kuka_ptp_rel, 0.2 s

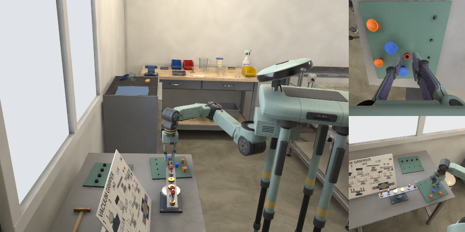R joints 54 99 -77 115 -76 98 -47, 656 33 62, 0 0 -100, 94 34 0, 27. Torso joints 617. Base. Camera 345 1441 860, 19 -91 -36, -98 -22 4

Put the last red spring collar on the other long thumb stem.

PTP_REL {A1 0.04, A2 -0.60, A3 -0.90, A4 0.41, A5 -0.88, A6 -0.61, A7 0.11}
